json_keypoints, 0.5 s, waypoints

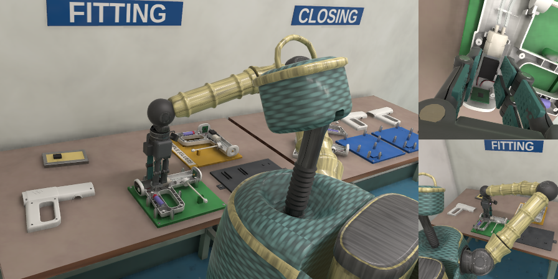R 615 -141 55, 0 -1 -100, -97 24 0, 30. Camera -249 672 791, 57 -70 -44, -73 -67 12
{"arm": {"points": [615.9, -140.7, 174.6, 640.0, -147.3, 54.6, 591.0, -135.4, 54.7]}}

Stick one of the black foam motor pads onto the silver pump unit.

{"arm": {"points": [615.2, -140.8, 183.9, 639.2, -147.4, 63.8, 590.2, -135.5, 64.0]}}
